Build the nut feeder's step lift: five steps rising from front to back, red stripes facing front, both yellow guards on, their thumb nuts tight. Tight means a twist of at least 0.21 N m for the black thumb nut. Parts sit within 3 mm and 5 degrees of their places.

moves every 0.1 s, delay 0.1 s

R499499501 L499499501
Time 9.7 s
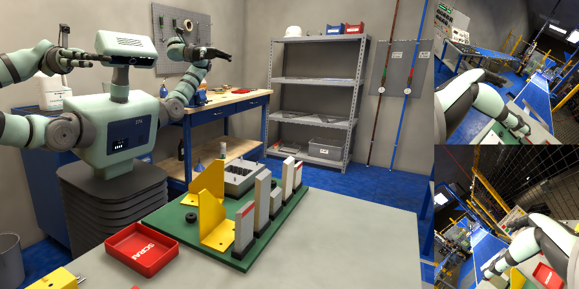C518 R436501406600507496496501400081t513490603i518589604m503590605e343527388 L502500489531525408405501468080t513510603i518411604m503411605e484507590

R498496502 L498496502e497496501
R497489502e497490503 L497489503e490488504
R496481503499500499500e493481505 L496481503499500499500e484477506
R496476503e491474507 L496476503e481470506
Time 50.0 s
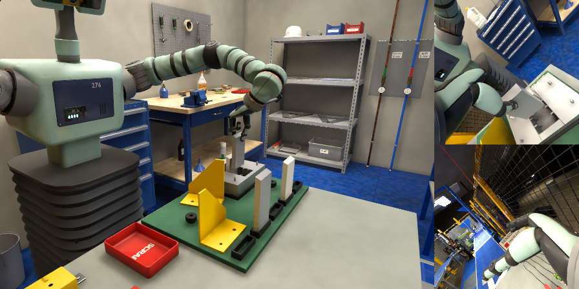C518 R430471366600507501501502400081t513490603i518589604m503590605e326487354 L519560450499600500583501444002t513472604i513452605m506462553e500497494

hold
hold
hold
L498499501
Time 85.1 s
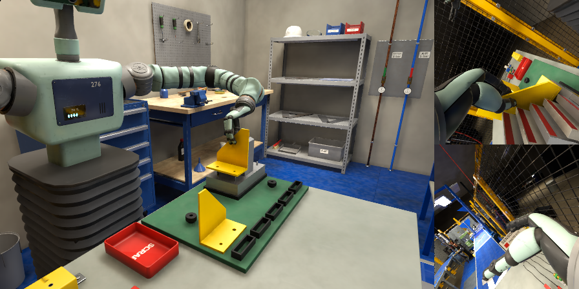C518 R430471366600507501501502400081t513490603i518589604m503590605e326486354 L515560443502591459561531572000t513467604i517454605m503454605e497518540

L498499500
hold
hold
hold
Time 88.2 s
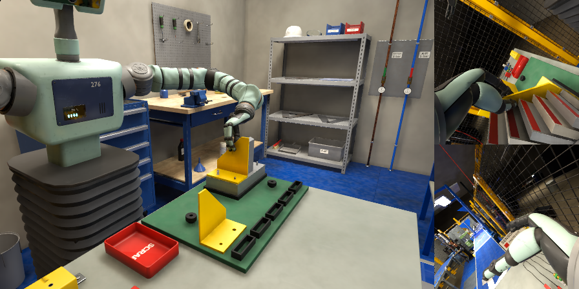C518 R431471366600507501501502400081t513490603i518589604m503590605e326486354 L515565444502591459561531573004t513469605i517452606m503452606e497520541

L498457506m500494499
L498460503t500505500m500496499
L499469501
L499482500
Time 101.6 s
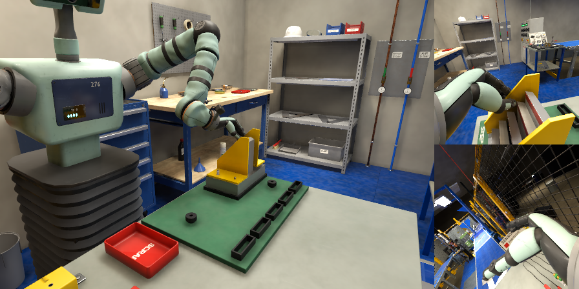C518 R430471366600507501501502400081t513490603i518589604m503590605e325486354 L524563457566574485461517409000t512467604i518455606m504454605e493482489

L498504501
L498503501e503506500
L498503501e504509501
L499502501
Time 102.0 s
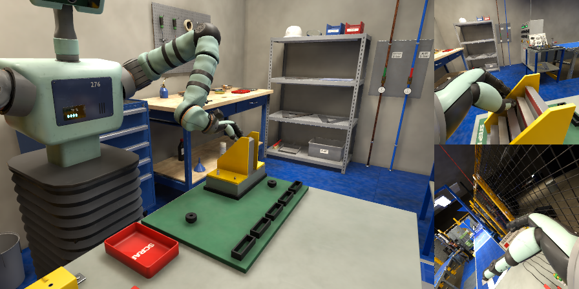C518 R430471366600507501501502400081t513490603i518589604m503590605e326486354 L523566457567573486461518410000t512467604i518455606m504454605e494484487

L500500501
hold
hold
L500499501t501491497
Lt500496499i500504499m500501500
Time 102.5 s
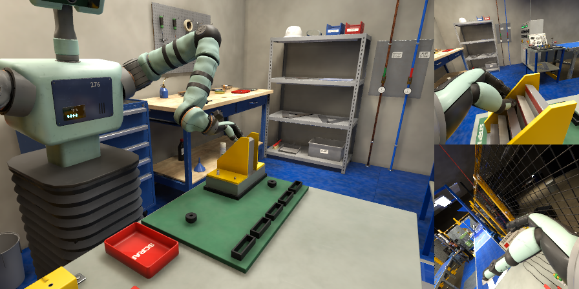C518 R430471366600507501501502400081t513490603i518589604m503590605e326486354 L523567457567573486461519410000t513467604i518455606m504454605e495485487

L500498501500500499500t500501500i500499500m500499500
L499497502t500501500
L494493502t500501500i500498500m500498500
L489487503t500502500i500498500m500497500
L487479503t500504500i500496500m500496500
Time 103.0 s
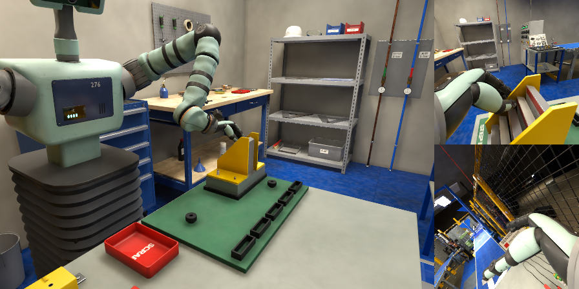C518 R430471366600507501501502400081t513490603i518589604m503590605e326486354 L522565457568572486461519410003t512469605i518453606m504453605e494484487

L488472503t500506500i500490500m500493500
L492467503i500493499m500495500
L497465502i500496499
L499470502
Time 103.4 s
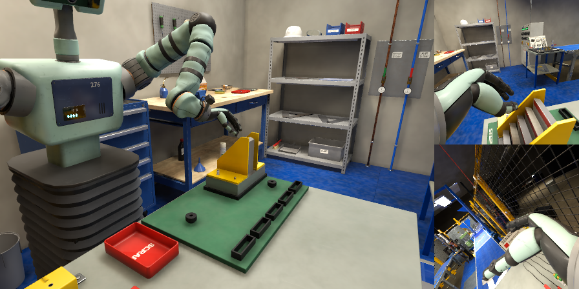C518 R430471366600507501501502400081t513490603i518589604m503590605e326486354 L518554458568572486461519410015t512474605i518446606m504446606e490475490

L500479502
L500489501
L500495501500500500500
L500498501
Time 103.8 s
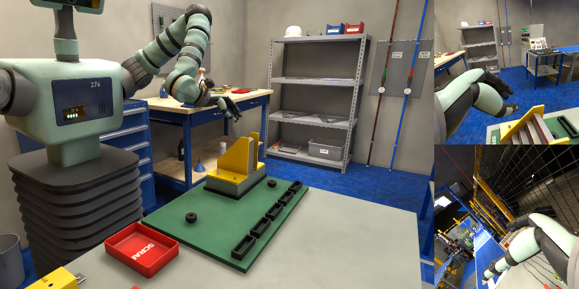C518 R430471366600507501501502400081t513490603i518589604m503590605e326486354 L517545458568572486461519410017t512475604i518445605m504446605e487469494

hold
hold
hold
L499499500
L499500497496499499500
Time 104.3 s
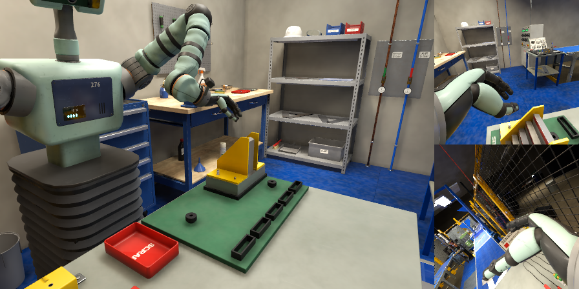C518 R430471366600507501501502400081t513490603i518589604m503590605e326486354 L518545458568572486461519410017t512475604i518445605m504446605e487469495

L498501492490497498500e504505499
L496502486483495496500e506508498
L494503480475493495500e506510496
L493504475468490495500e507513494
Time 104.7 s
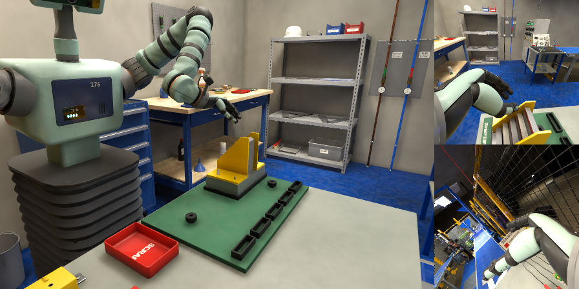C518 R430471366600507501501502400081t513490603i518589604m503590605e326486354 L517545454571568479466506406017t512475604i518445605m504446605e488471493

L490505471463486496500e509516493
L487505468458482497500e510518493
L485505467453478500500e510520494
L483505466450474503500e511523495
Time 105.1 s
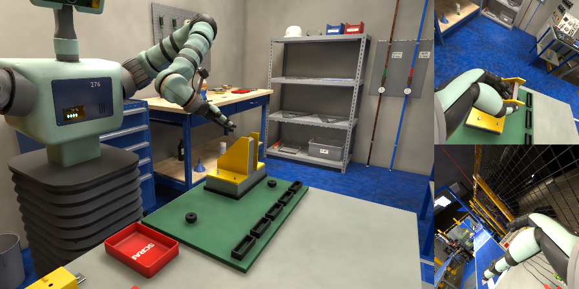C518 R430471366600507501501502400081t513490603i518589604m503590605e326486354 L512548438582543463489447416017t512475604i518445605m504445605e491477490

L481505467448470506500e511525495
L479504467447465510500e510525495
L477503468448462515500e510528496
L476502469450460519500e510528497
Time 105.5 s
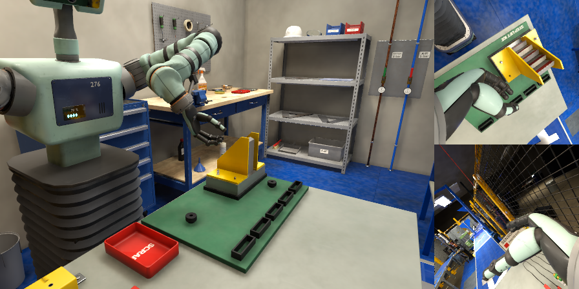C518 R430471366600507501501502400081t513490603i518589604m503590605e325486354 L503549423594530481527405483017t512475604i518445605m504445605e495487487

L477500470453458523500e509530499
L479496470457458525500e508529500
L481494472461459527500e506526500
L483491474465461528500e505524501
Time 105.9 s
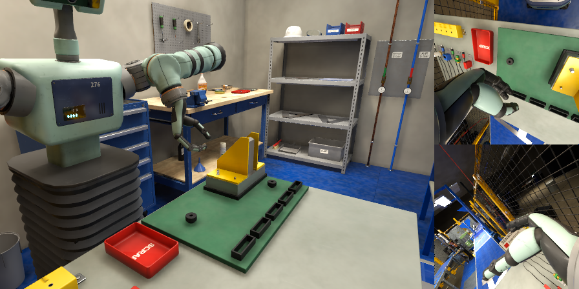C518 R430471366600507501501502400081t513490603i518589604m503590605e326486354 L493550410579560511540436566017t512475604i518445605m504445605e498499485

L486489476469464528500e505525502
L491488480474468527500e504523503
L494488483479473524500e503519503
L496488487484479520500e502515502
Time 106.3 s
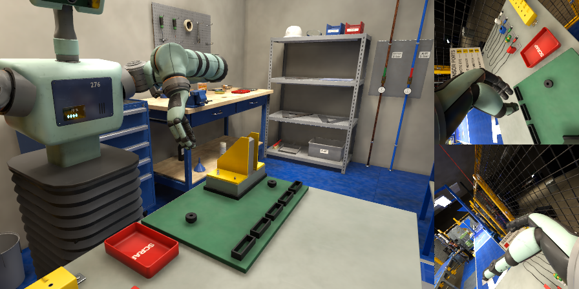C518 R430471366600507501501502400081t513490603i518589604m503590605e326486354 L486547400539592511510484598017t512475604i518445605m504445605e500508485

L498490491488484515500e501512501
L499493495492490509500e501508502
L499496499496496504500
L499498501499499501500
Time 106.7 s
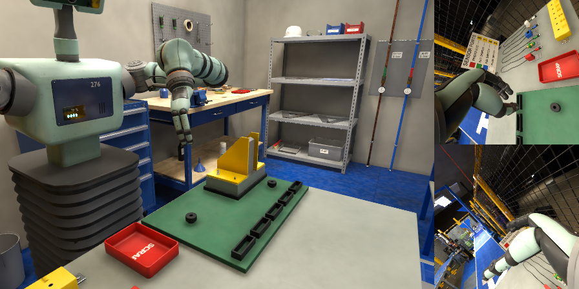C518 R430471366600507501501502400081t513490603i518589604m503590605e325486354 L484544395518598502490499600017t512475604i518445605m504445605e501513486

hold
hold
L500509502t500503500i500498500m500498500
L499521502499500500500t500509500i500492500m500492500
L498533501t501511500i500490500m500490500
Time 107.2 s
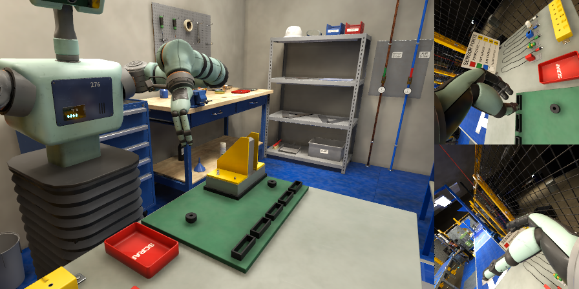C518 R430471366600507501501502400081t513490603i518589604m503590605e326486354 L484546395518598502490500599017t512475604i518445605m504445605e501514486

L499542501
L500546501
L500547502t500502500
L500546502
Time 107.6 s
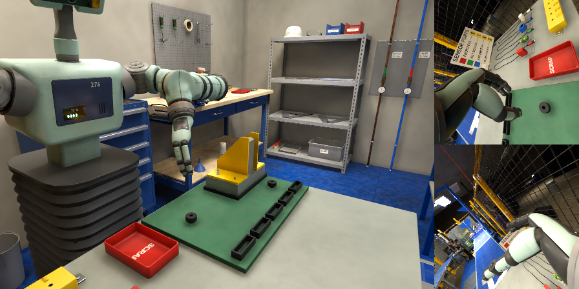C518 R430471366600507501501502400081t513490603i518589604m503590605e326486354 L484564395517599502490500599037t513485604i518436605m504436606e501526487

L500543502
L500534502
L500523501
L500511501
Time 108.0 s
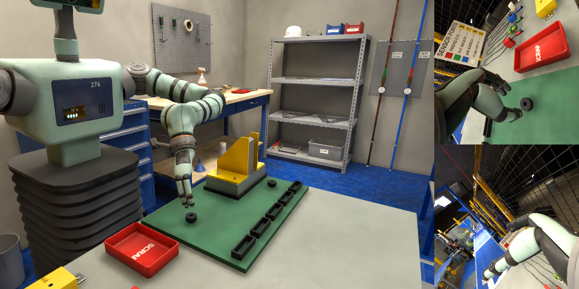C518 R430471366600507501501502400081t513490603i518589604m503590605e326486354 L484583395517599502490500599038t513486605i518435605m504435606e498538488

hold
hold
hold
L501506502
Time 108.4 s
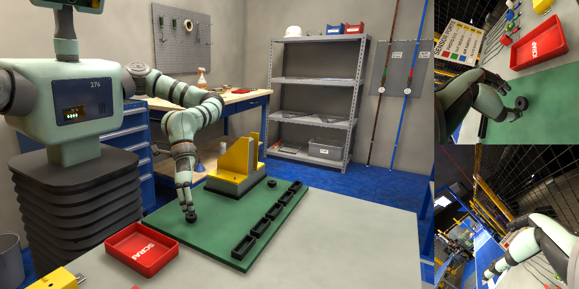C518 R430471366600507501501502400081t513490603i518589604m503590605e326486354 L484586395517598502490500599038t513486605i518435605m504435606e498540488

L503514502
L503516501
L502515501
L501508502
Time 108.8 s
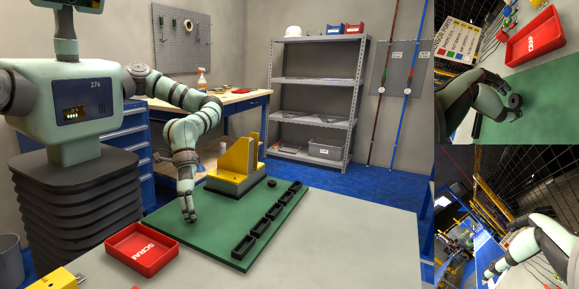C518 R430471366600507501501502400081t513490603i518589604m503590605e326486354 L486592395517598502490500600038t513486605i518435605m504435606e497543489

hold
hold
Lt500497500i500503500m500503500
L500499501t500494500i500505500m500505500
Lm500505500
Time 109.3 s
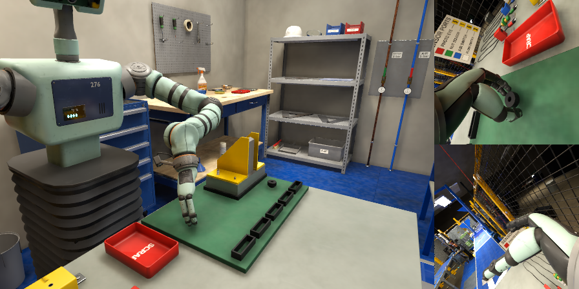C518 R430471366600507501501502400081t513490603i518589604m503590605e326486354 L486594395517598501490500599036t513485605i518436605m504437606e497545489

Lt500495500i500505500m500506500
Lt500496500i500505500m500506500
Lt500496500i500505500m500506500
Lt499500500i500505500m500506500
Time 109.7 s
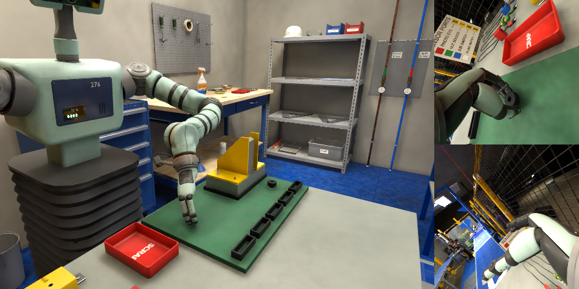C518 R430471366600507501501502400081t513490603i518589604m503590605e326486354 L486594395517598501490500599024t513480605i518442605m504443606e497545489

Lt500497499i500502499m500501499
Lt500491498i500504499m500502499
Lt501488497i499504498
Lm500502499
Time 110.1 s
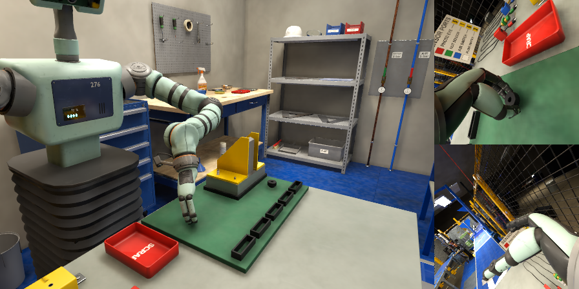C518 R430471366600507501501502400081t513490603i518589604m503590605e326486354 L486594395517598502490500599022t513479604i518444605m504445606e497545489

Li499506499m500504499
Lt501491498i500507499m500504498
L499496501
L500492502
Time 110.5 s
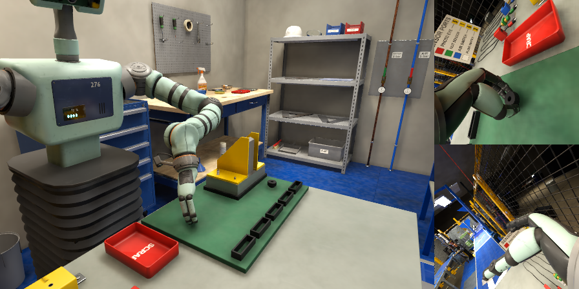C518 R430471366600507501501502400081t513490603i518589604m503590605e326486354 L486594395517598502490500599021t513478604i518443605m503445605e496545489

L501484505500498500500
L503477510500494500500
L507476521500486500500
L512479533500477500500t500489498i499508498
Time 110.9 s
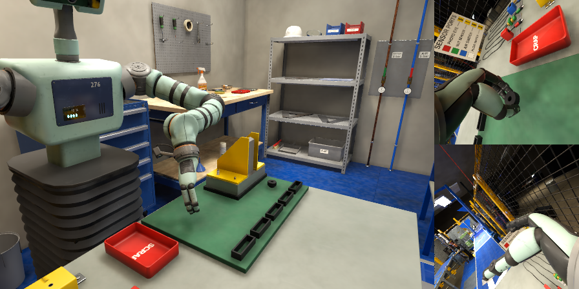C518 R430471366600507501501502400081t513490603i518589604m503590605e326486354 L487588397517598502486500599021t513478604i518443605m503445605e498542490

L515482540500472500500t500488497m500504499
L516484543500471500500t501486497i499509498
L517484544500470500500
L517484544501470500500i500509497
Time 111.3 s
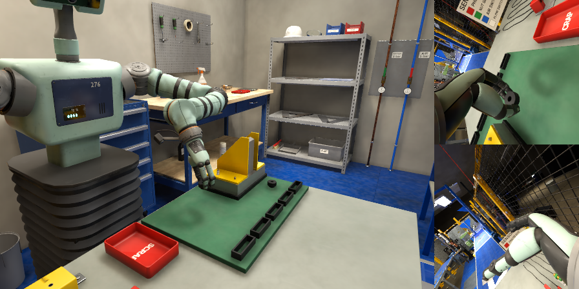C518 R430471366600507502501502400081t513490603i518589604m503590605e326486354 L494579416514599508444501583021t513478604i517443606m503445605e501537500

L516484542501471500500i500510497
L515486539501472500500
L512493533501477500500
L509499525501483500500
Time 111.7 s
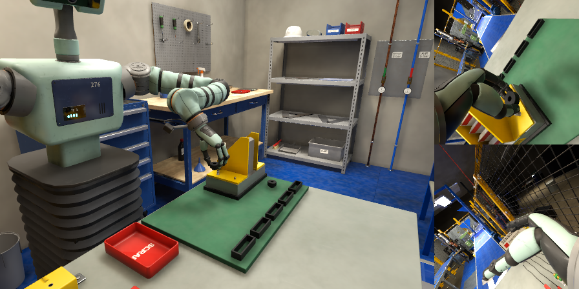C518 R430471366600507502501502400081t513490603i518589604m503590605e326486354 L501574433509599513415501552021t513478605i518444605m503445605e503530510

L505503514501490500500
L502504505
hold
L499499501
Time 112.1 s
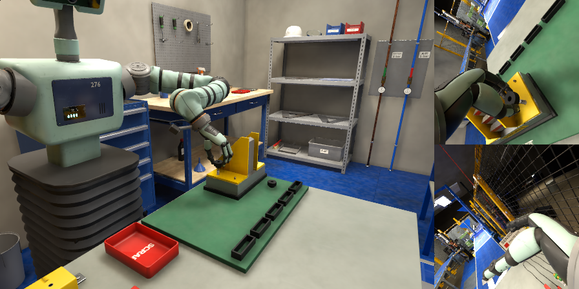C518 R430471366600507501501502400081t513490603i518589604m503590605e326486354 L503575438508599515409501541021t513478605i518444605m503445605e503528513

hold
hold
L499499501
L499501501
L499503502
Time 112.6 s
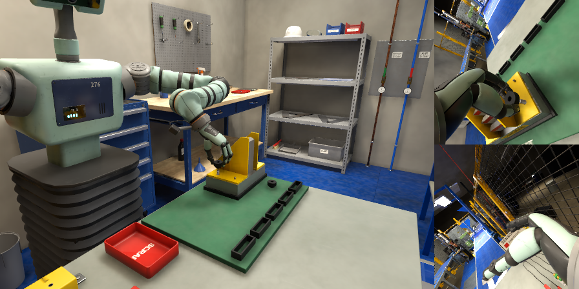C518 R430471366600507501501502400081t513490603i518589604m503590605e326486354 L503576439508599515409501541021t513478605i518444605m503445605e503528513

L499504502
L499503501t500491497i499507498m501503499
L499503501t500491498
L499504501
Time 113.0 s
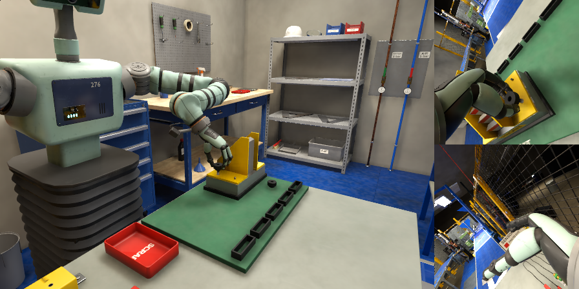C518 R430471366600507501501502400081t513490603i518589604m503590605e326486354 L503578439507599515409500541021t513478604i518444605m503445605e503529513

L499504501
L499504501
L499503501
hold
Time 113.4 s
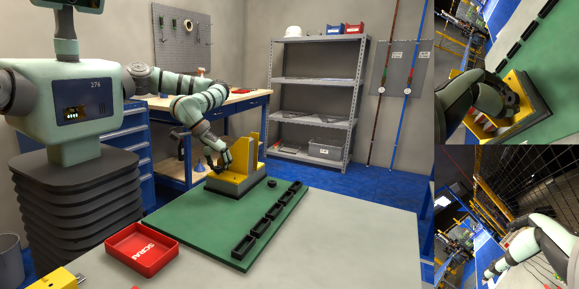C518 R430471366600507501501502400081t513490603i518589604m503590605e326486354 L503580439508599515409501541021t513478605i517443605m504445605e503531513

Lt501489497i500508498
Lt501487497i500509498m500504499
Lt501487496i500510497
Lt500494499i500505499m500502499
Lt500501500i499500500m501500500
L499498501i499499500m500499500
L499497501t500502500i500498500m500498500
L493498497500499501500t500502500i500498500m500498500
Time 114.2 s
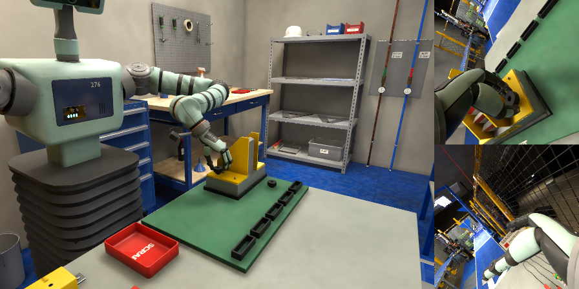C518 R430471366600507501501502400081t513490603i518589604m503590605e326486354 L503580439508599515409500541024t512479605i517441606m504444606e503531513

L483499489t500503500i500498500m500497500
L489500485t500504500i500497500m500498499
L509500485t500503500i500498500
L520499495i500500499m501503498
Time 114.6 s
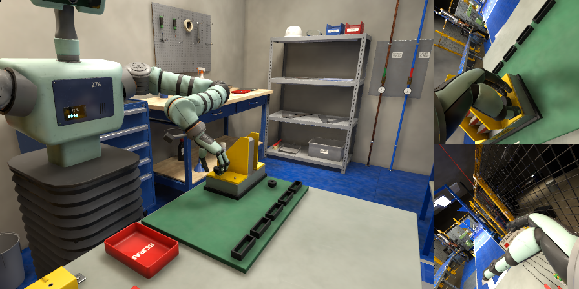C518 R431471366600507501501502400081t513490603i518589604m503590605e326486354 L499580435506599516409500541031t512482604i517439606m503437606e503531507

L516498512i500501500m500500499
L511498523m500499500
L510499527500500500500t496498500
L502500526
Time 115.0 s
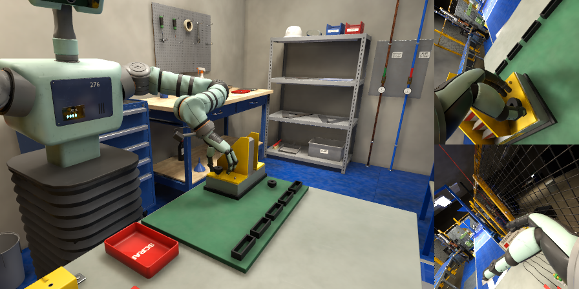C518 R430471366600507501501502400081t513490603i518589604m503590605e325486354 L506580438506599515409499541039t519490605i517438605m504438605e503531512

L484499519t494492499
L477499506t499497499
L483499490t500499500m499501500
L487498479t501501500
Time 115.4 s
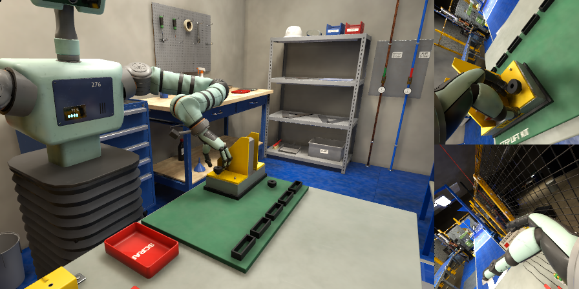C518 R431471367600507501501502400081t513490603i518589604m503590605e326486354 L501581444506599515409500540032t512482604i516436606m504438605e503530518

L487498474
L496499476i502511499
L512498482i501508499m502508499
L520498495i500501499
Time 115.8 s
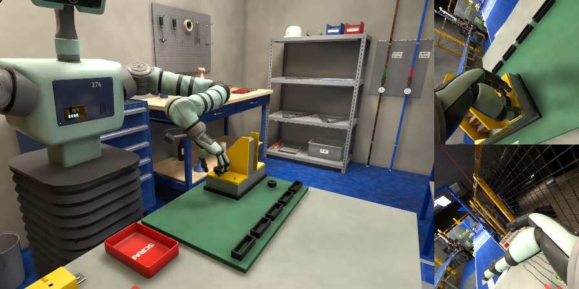C518 R431471366600508501501502400081t513490603i518589604m503590605e326486354 L499581435506599516408499540034t512483604i517438606m503435606e503531507

L516499512i500499500m500501500
L512499522
L511499526m500499500
L502500525t493494500i500499500
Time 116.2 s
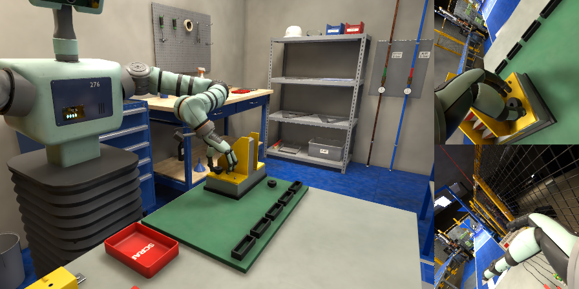C518 R430471366600507501501502400081t513490603i518589604m503590605e325486354 L506580438506599516409499541038t518490605i518439605m503439605e503531512

L484500519t494491499
L476499507t499497500
L482498491
L488498479t501501500i500501500
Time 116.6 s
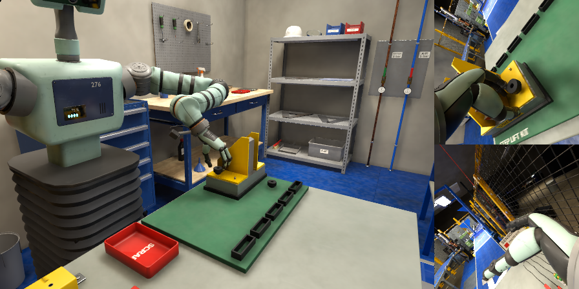C518 R431471367600507501501502400081t513490603i518589604m503590605e326486354 L501581444506599515409500541033t512482604i517435605m504438605e503531518

L487498474i501507500
L495498476i501511500
L512498481i501509499m501508498
L521498494i501502500m501506499
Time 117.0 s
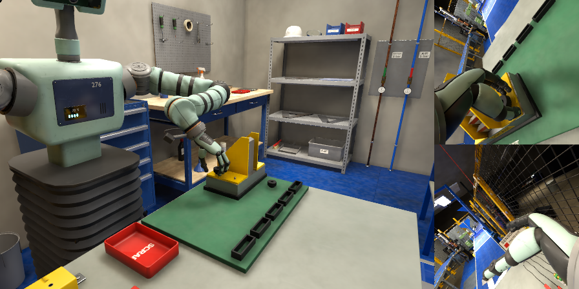C518 R431471366600507501501502400081t513490603i518589604m503590605e326486354 L500581434506599516408499540033t512483604i517439606m503436606e503531507

L517500512i500499500m500502500
L512500523
L510499526i500498500m500499500
L502500525t493494500
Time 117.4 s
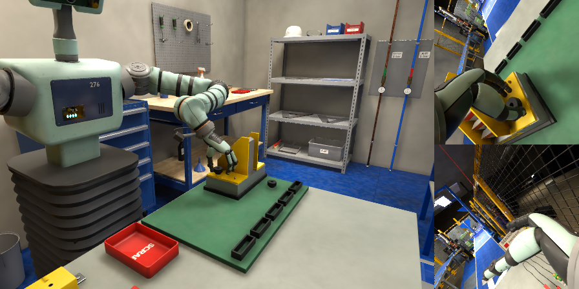C518 R430471366600507501501502400081t513490603i518589604m503590605e325486354 L506581438506599516409499541038t518490605i518439605m503439605e503532512

L485500519t494492499
L477499506t499497500
L482498490
L487498479t501501500
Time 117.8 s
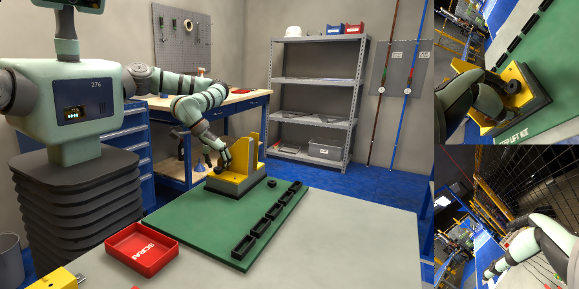C518 R431471367600507501501502400081t513490603i518589604m503590605e326486354 L501581444506599516409500540033t512482604i517435606m504438605e503531518

L487498474i501506499
L496498476i501511499
L512498481i500508499m501508499
L521498495i500502500m500505499
